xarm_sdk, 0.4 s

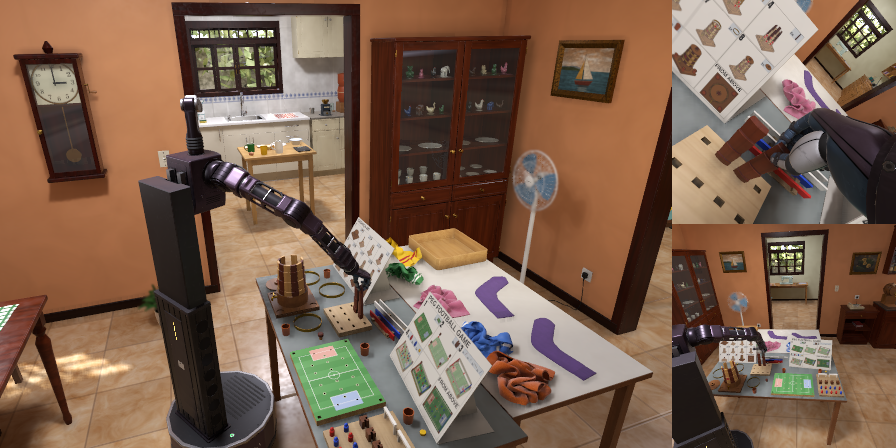R 394 -563 163, -1 1 -100, 92 -38 -1, 3, tips 15 34 104, 18 51 104, 4 48 102, -9 34 56, -18 33 50. Base. Camera -905 -1555 1127, 70 61 -38, 65 -76 -2
arm.set_servo_cartesian([393.6, -563.3, 163.0, -179.5, -0.1, 67.6])
arm.set_gripper_position(36)
arm.move_thumb(14.8, 33.9, 104.0)
arm.move_index(17.9, 51.3, 104.2)
arm.move_middle(3.5, 48.5, 101.9)
arm.move_ring(-8.6, 33.5, 55.8)
arm.move_little(-18.1, 33.2, 50.3)
base.move(0.0, 0.0, 0.0)

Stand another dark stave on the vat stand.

arm.set_servo_cartesian([394.1, -563.6, 169.5, -179.5, -0.1, 67.6])
arm.set_gripper_position(0)
arm.move_thumb(14.9, 48.3, 98.3)
arm.move_index(17.5, 45.6, 102.4)
arm.move_middle(3.7, 43.0, 98.9)
arm.move_ring(-8.6, 33.6, 55.8)
arm.move_little(-17.8, 32.8, 50.9)
base.move(0.1, -0.1, 0.0)
